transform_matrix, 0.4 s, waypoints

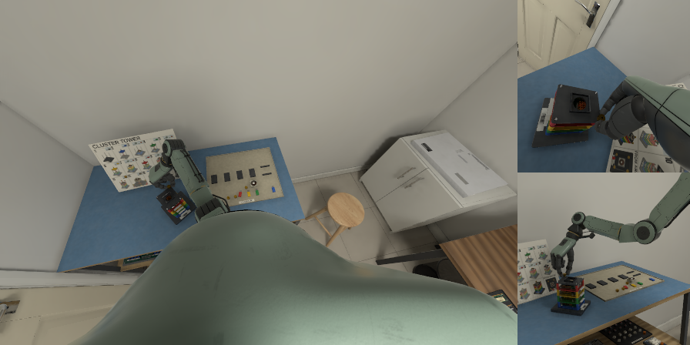R 591 354 159, 0 -1 -100, -10 99 -1, 4, tips 19 40 149, 21 75 150, 8 53 90, -13 49 80. Base. Camera 98 -14 941, 52 -11 -85, -20 -98 0
matrix: -0.995 -0.103 -0.002 0.591 -0.103 0.995 -0.007 0.354 0.003 -0.007 -1.000 0.159; gripper: 0.004; thumb: 0.019 0.040 0.149; index: 0.021 0.075 0.150; middle: 0.008 0.053 0.090; ring: -0.013 0.049 0.080
base: 0.000 0.000 0.000

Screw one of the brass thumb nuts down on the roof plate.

matrix: -0.895 0.446 -0.001 0.591 0.446 0.895 0.001 0.355 0.001 0.000 -1.000 0.159; gripper: 0.000; thumb: 0.020 0.053 0.145; index: 0.023 0.060 0.146; middle: 0.008 0.052 0.083; ring: -0.013 0.049 0.074
